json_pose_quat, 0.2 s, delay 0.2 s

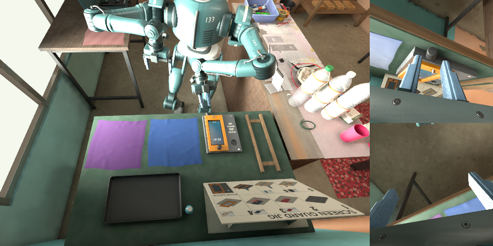R 323 -141 178, 0 0 -100, 0 100 0, 110. L 387 134 52, 53 37 -76, -57 82 0, 30. Base. Camera 943 126 798, -48 -9 -87, -24 97 4
{"right": {"position": [0.323, -0.141, 0.178], "rotation": [0.000, 0.000, -1.000, 0.000], "gripper": 0.110}, "left": {"position": [0.387, 0.134, 0.052], "rotation": [0.330, -0.279, 0.896, 0.103], "gripper": 0.030}, "base": [0.000, 0.000, 0.000]}

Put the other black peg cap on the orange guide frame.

{"left": {"position": [0.391, 0.138, 0.047], "rotation": [0.332, -0.280, 0.895, 0.100]}}
